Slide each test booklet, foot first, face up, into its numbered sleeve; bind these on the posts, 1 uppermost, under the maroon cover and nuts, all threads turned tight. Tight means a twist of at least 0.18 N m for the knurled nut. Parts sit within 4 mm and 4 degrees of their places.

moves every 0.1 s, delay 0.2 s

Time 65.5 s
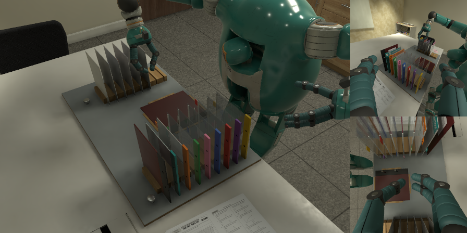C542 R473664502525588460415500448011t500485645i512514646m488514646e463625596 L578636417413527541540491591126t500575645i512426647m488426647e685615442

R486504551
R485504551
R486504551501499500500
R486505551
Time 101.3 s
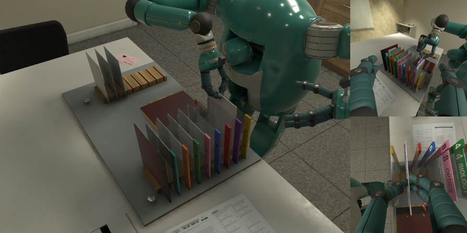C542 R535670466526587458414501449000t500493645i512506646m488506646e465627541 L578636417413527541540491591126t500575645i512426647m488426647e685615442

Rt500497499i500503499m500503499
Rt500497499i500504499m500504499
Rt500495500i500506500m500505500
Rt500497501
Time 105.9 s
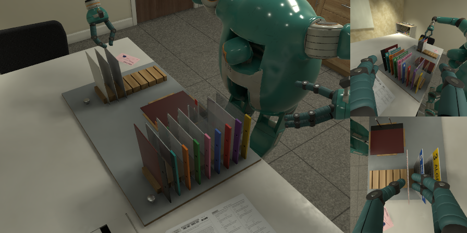C542 R426672558527589463416503445012t500485645i512514647m488514646e474617618 L579636417413527541540491591126t500575645i512426647m488426647e685614442

R502517500t500504500i500496500m500496500
R501513500i500495500
R500508500t500504500i500495500m500495500
R500504501t500504500i500495500m500495500
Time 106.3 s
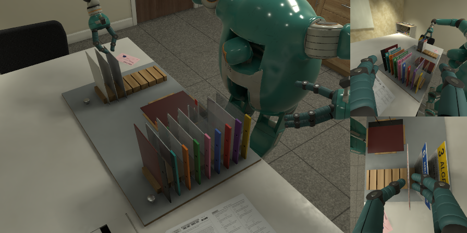C542 R427680559527589463416503445011t500485645i512514647m488513646e474619619 L578636417413527541540491591126t500575645i512426647m488426647e685614442

Rt500504500i500495500m500495500
Rt500504500i500495500m500495500
Rt500505498i500496498m500497498
R500499500t500515492i500488494m500489494
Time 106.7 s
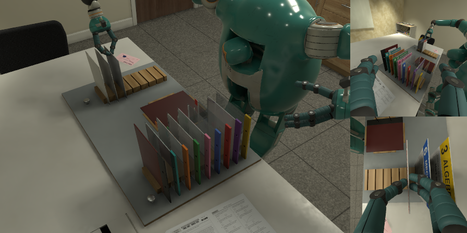C542 R427682559527589463416503445001t500490645i512508647m488508647e474620619 L578636417413527541540491591126t500575645i512426647m488426647e685614442

R500496499t500525484i500481489m500482489
R499491499t500526483i500479488m500480489
R499485498t500526484i500479488m500480489
R501479496
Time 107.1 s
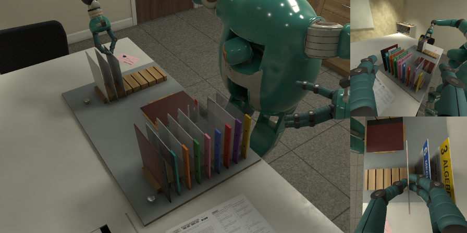C542 R427681559527589463416503445000t500492645i512506646m488506646e474619619 L578636417413527541540491591126t500575645i512426647m488426647e685614442

R505476489
R510476481
R517479471500500499500
R523483463
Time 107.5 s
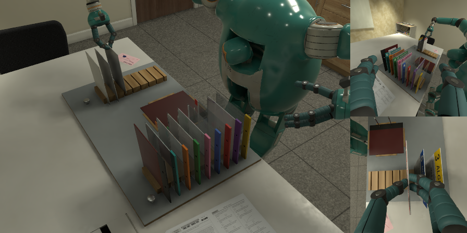C542 R428673556527589463416503445000t500493644i512506646m488506645e475617618 L578636417413527541540491591126t500575645i512426647m488426647e685614442

R525485459
R526484458
R527484460500500500500
R529482463
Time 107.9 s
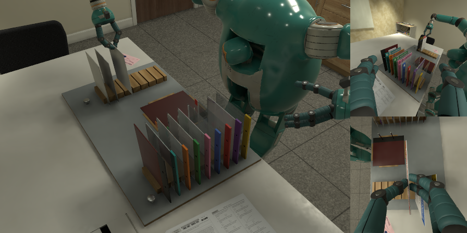C542 R437665541528589463416503445000t500493644i512506646m488506645e473617616 L578636417413527541540491591126t500575645i512426647m488426647e685614442

R531479467e495496490
R533476471499501500500
R536474475500501501500
R537473478500501501500
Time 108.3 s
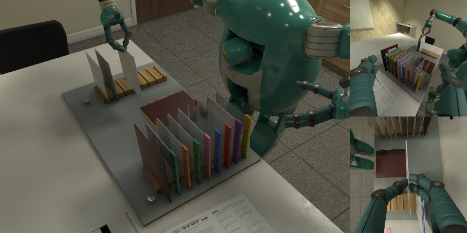C542 R450657525527589464416503445000t500493644i512506646m488506645e470617610 L578636417413527541540491591126t500575645i512426647m488426647e685614442

R537472478
R537471478500501500500
R537472478
R537472478499501500500
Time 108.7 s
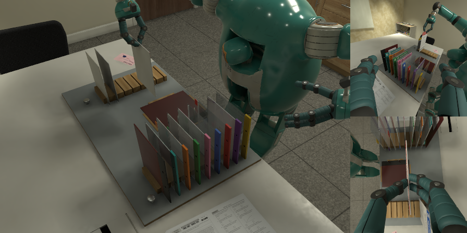C542 R466645514525589463415502447000t500493644i512506646m488506645e468614605 L579636417413527541540491591126t500575645i512426647m488426647e685614442

R537472478499501501500e494488473
R537473477e495484469
R536476475500501500500e495486465
R536482473500501500500
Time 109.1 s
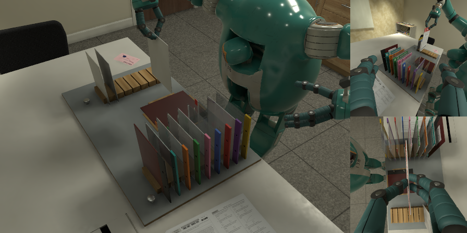C542 R482632504524590462415501448000t500493644i512506646m488506645e464611594 L578636417413527541540491591126t500575645i512426647m488426647e685614442

R536487470499501501500
R535494467
R535498464500501500500
R535500462500501500500
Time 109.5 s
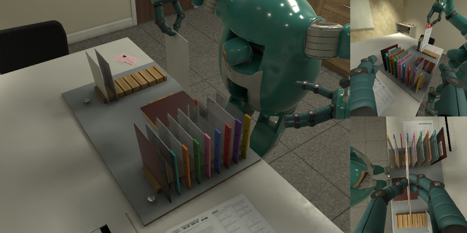C542 R499624492522590462414499449000t500493644i512506646m488506645e463605577 L578636417413527541540491591126t500575645i512426647m488426647e685615442

R535500462499501501500
R534500464499501501500
R531500468
R526501472e515490469
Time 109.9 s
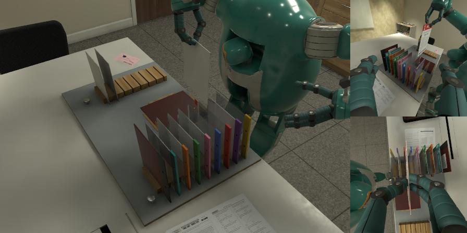C542 R514624475520590462413499451000t500493644i512506646m488506645e465601556 L578636417413527541540491591126t500575645i512426647m488426647e685615442

R518500480e512491479
R511499489499501500500e507496487
R505500495e503500493
R502499498
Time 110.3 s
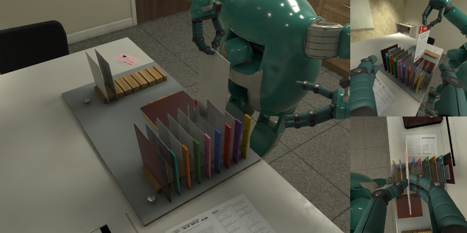C542 R526624463520590461413498451000t500493644i512506646m488506646e472597541 L579636417413527541540491591126t500575645i512426647m488426647e685614442

hold
hold
hold
hold
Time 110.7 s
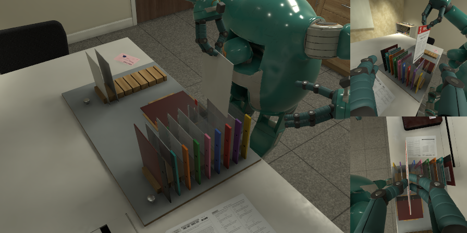C542 R527624461519590461412498452000t500493644i512506646m488506645e472597540 L578636417413527541540491591126t500575645i512426647m488426647e685615442

R500504499501499501500
R499508498
R499509498
R498509499
R496506498
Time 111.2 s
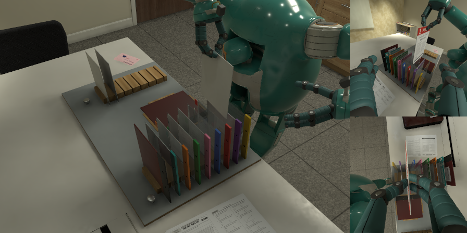C542 R527625461519590462413498451000t500493644i512506646m488506645e472597539 L579636417413527541540491591126t500575645i512426647m488426647e685615442

R494503496
R495502495
R497501494
R501500494
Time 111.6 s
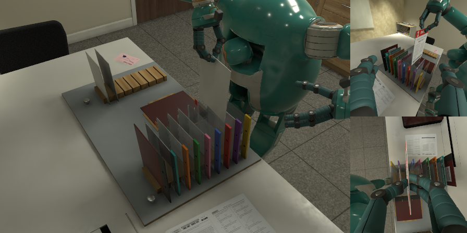C542 R525628460519590462413498451000t500493644i512506646m488506645e472599539 L578636417413527541540491591126t500575645i512426647m488426647e685615442

R503500494
R503501496
R502503498
R500505499500499500500
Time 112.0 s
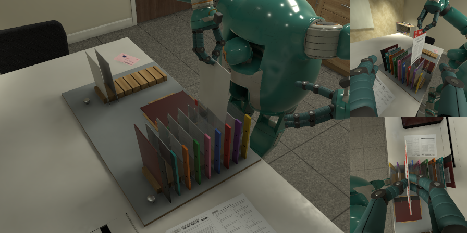C542 R525629457519590462413498451000t500493644i512506646m488506646e472599537 L578636417413527541540491591126t500575645i512426647m488426647e685615442

R499508500
R499514502499498500500
R499517504498498499500
R499512503498499499500
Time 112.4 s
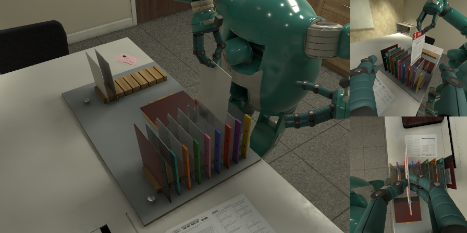C542 R526631457519591462413498450000t500493644i512506646m488506645e472601536 L578636417413527541540491591126t500575645i512426647m488426647e685615442

hold
R500500500
hold
hold
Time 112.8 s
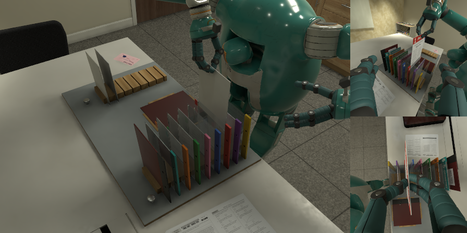C542 R525636458521590461414497449000t500493644i512506646m488506645e470604538 L578636417413527541540491591126t500575645i512426647m488426647e685615442

R499504501500500499500
R498510502499500498500
R497518503499499497500
R498525505499499497500
R499531504499500498500e492517509
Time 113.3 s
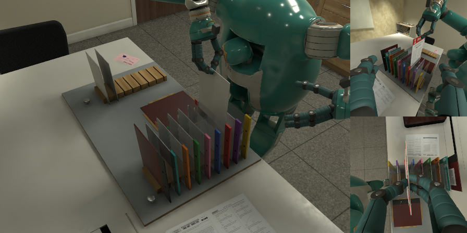C542 R525638458522589460414498449000t500493644i512506646m488506645e469606539 L579636417413527541540491591126t500575645i512426647m488426647e685615442

R500535503499500498500e493518507
R502538503e494520504
R503541503e496522501
R504539502e498521500
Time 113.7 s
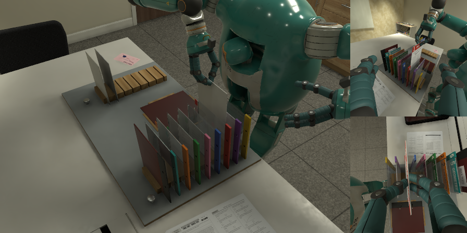C542 R524651460525588459415500448000t500493644i512506646m488506645e466614542 L578636417413527541540491591126t500575645i512426647m488426647e685615442

R504536502t500519489i500483491m500485493e498520500
R502528502t500507497i500494498m500495498e499515500
R501518501t500499500i500501500m500501500
R501508500t500498500i500502500m500502500
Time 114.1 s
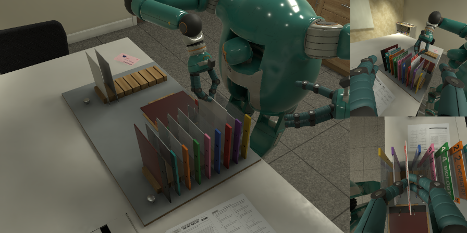C542 R526669460526588459415501448000t500493644i512506646m488506646e464623543 L579636417413527541540491591126t500575645i512426647m488426647e685615442

Rt500497500i500503500m500503500
Rt500497500i500504500m500504500
Rt500496500i500505500m500505500
hold
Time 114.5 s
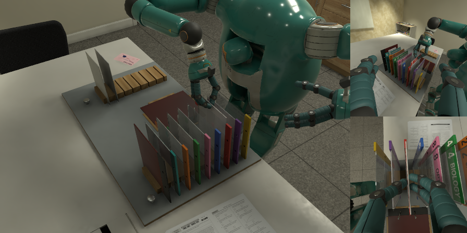C542 R526674461526588459415501448002t500490645i512509647m488508646e464626543 L579636417413527541540491591126t500575645i512426647m488426647e685615442

Ri500503500
R499496500t500499500m500502500
R498491500
R495485503t500499501
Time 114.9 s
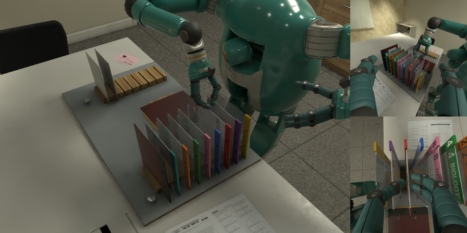C542 R526674461526588459415501448010t500486645i512513647m488513646e464626543 L578636417413527541540491591126t500575645i512426647m488426647e685615442

R490482507
R481484515
R473488522
R466493528501499500500
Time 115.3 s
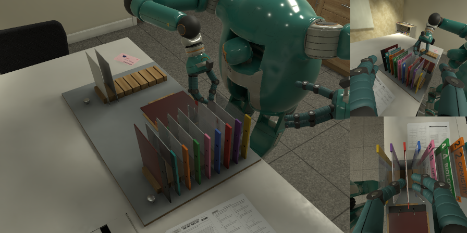C542 R524668462525588459415500448012t500485646i512514647m488514646e463623545 L579636417413527541540491591126t500575645i512426647m488426647e685615442

R461496532
R460497534
R460498535e499496552
R460499534e503495550
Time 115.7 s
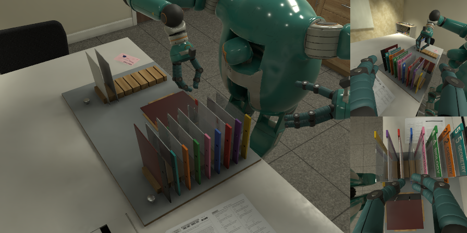C542 R509664474526588460415501447012t500485646i512514647m488514646e459622563 L578636417413527541540491591126t500575645i512426647m488426647e685615442

R460500534e506497547
R459500534501500500500e509495543
R459502534
R459501534
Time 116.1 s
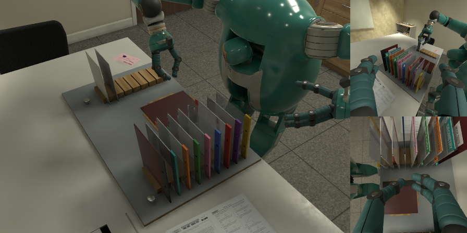C542 R491663490526588459415501447012t500485646i512514647m488514646e460620586 L579636417413527541540491591126t500575645i512426647m488426647e685615442

R459503534501499500500
R459503534
R460503534
R460503534
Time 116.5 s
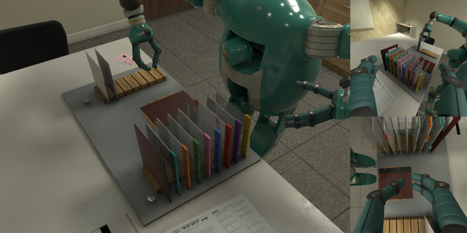C542 R473664505526588461415502447012t500485646i512514647m488514646e465619602 L579636417413527541540491591126t500575645i512426647m488426647e685614442

R459504534
R459505534501499500500
R460506533
R460506533
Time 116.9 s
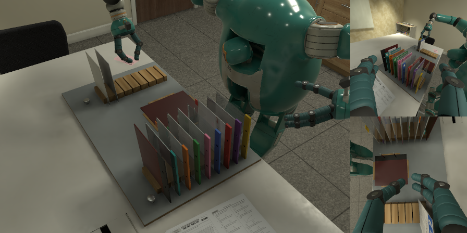C542 R455665521527588461416502446012t500485646i512514647m488514646e470617611 L579636417413527541540491591126t500575645i512426647m488426647e685614442

R460506534e501500502
R460506534e498502498
R460506533501500501500e495505494
R464505530
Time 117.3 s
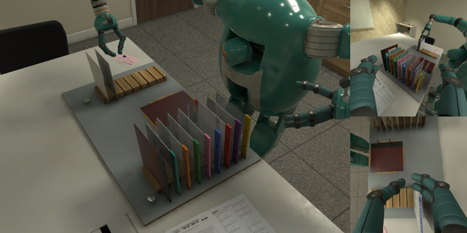C542 R437668536527588462416503446012t500485646i512514647m488514646e471617613 L578636417413527541540491591126t500575645i512426647m488426647e685614442

R469504526
R478505518501500500500
R487502511
R494500505
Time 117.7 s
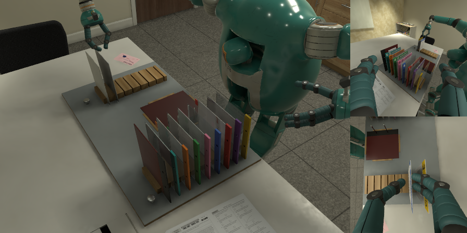C542 R421670549527588462416502446012t500485646i512514647m488514646e469620611 L578636417413527541540491591126t500575645i512426647m488426647e685615442

R497500501
hold
hold
hold
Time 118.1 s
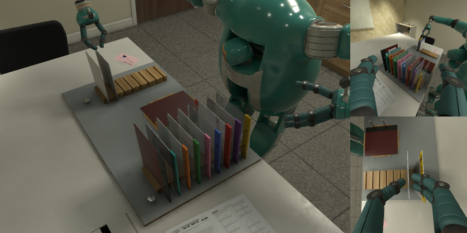C542 R418671553527589463416503446012t500485646i512514647m488514646e468622609 L579636417413527541540491591126t500575645i512426647m488426647e685615442

R500503501
R501507501
R501512501
R501516501
R501519500
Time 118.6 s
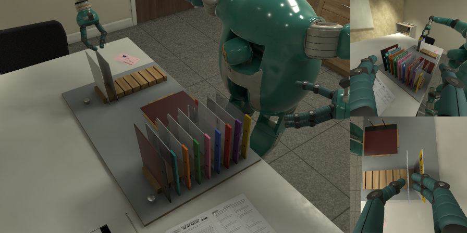C542 R418672553527589463416503446012t500485646i512514647m488514646e468622609 L579636417413527541540491591126t500575645i512426647m488426647e685615442

R501518500t500505500i500496500m500497501
R501514500t500506500i500495500m500496501
R501509500t500506500i500495500m500496500
Rt500506500i500495500m500494500
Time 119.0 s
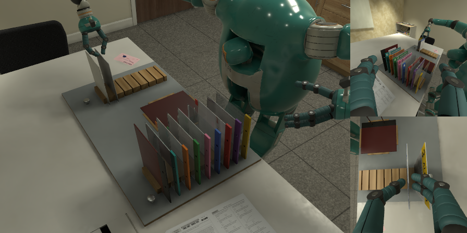C542 R418680553527589463416503446011t500486646i512513647m488514646e468624609 L578636417413527541540491591126t500575645i512426647m488426647e685615442

R500501500t500505500i500495500m500494500
Rt500500499i500498500m500495500
Rt500507497i500495498m500496498
R499500500t500518490i500487493m500489493
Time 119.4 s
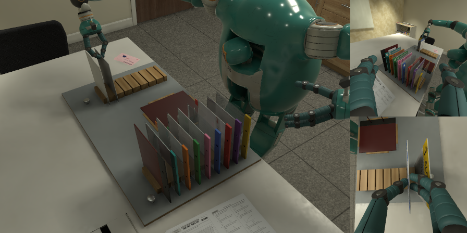C542 R418682553527589463416503446000t500492646i512509647m488508647e468625610 L579636417413527541540491591126t500575645i512426647m488426647e685615442

R499496500t500528483i500480489m500482489
R499491499t500528482i500478488m500480489
R500483498
R501479496
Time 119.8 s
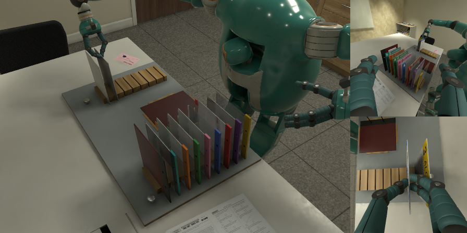C542 R418681553527589463416503446000t500494645i512507646m488507646e468625610 L578636417413527541540491591126t500575645i512426647m488426647e685615442

R505476489
R510477481
R517479471e499490496
R522482464
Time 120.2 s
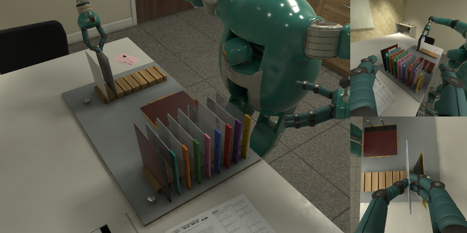C542 R419672549527589463416503446000t500494645i512507646m488507646e468623609 L578636417413527541540491591126t500575645i512426647m488426647e685615442

R525484460
R526486459
R527484460
R529482462
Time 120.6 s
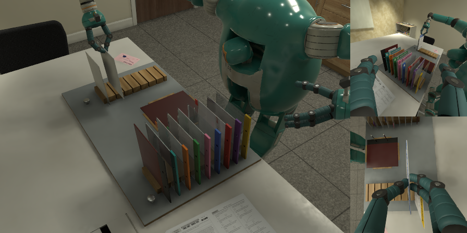C542 R429664533527589463416503446000t500494645i512507646m488507646e467620607 L579636417413527541540491591126t500575645i512426647m488426647e685614442

R532479467
R534476471500500500500e498490491
R535474475
R537473477500501500500
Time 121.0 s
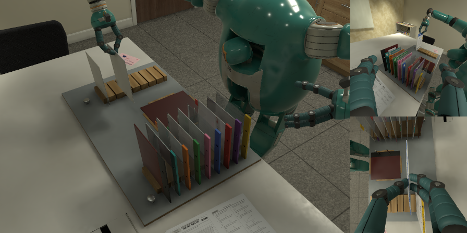C542 R443656517527589463416503446000t500494645i512507646m488507646e465619602 L578636417413527541540491591126t500575645i512426647m488426647e685614442

R538472478500501501500
R537471478500501501500
R537472478
R537472477500501500500
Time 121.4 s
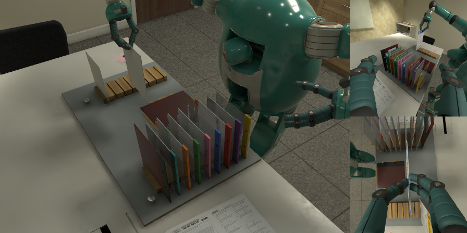C542 R459643507525590463415501447000t500494645i512507646m488507646e465614598 L578636417413527541540491591126t500575645i512426647m488426647e685614442

R537472477
R537473477499501501500
R537476476e499485472
R536481473500501501500e500484468
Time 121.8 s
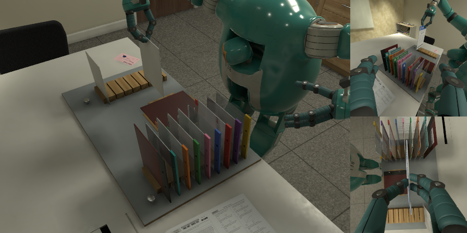C542 R476631497524590463415501448000t500494645i512507646m488507646e463610588 L578636417413527541540491591126t500575645i512426647m488426647e685614442

R535488469e501487464
R535493466
R535497464499501500500
R535501463
